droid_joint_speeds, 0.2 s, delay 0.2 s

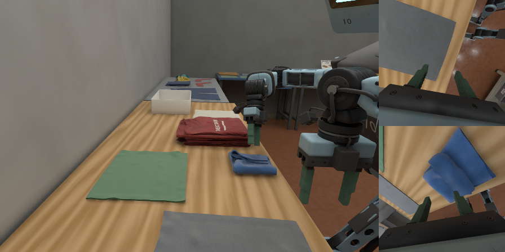R joints 110 57 -89 122 -86 63 -85, 434 -158 104, 3 45 -89, -54 -74 -39, 56. L joints 125 68 -90 125 97 -94 -32, 406 306 172, 0 0 -100, -100 0 0, 65. Torso joints 400. Base. Camera 657 732 441, 2 -95 -30, -100 -3 2

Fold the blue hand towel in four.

[0.26, -0.38, -0.19, -0.07, -0.02, 0.28, 0.97, 0.50, 0.01, 0.00, 0.00, 0.00, 0.01, -0.01, 0.00, 0.41, -0.002, 0.000, 0.000, 0.00]
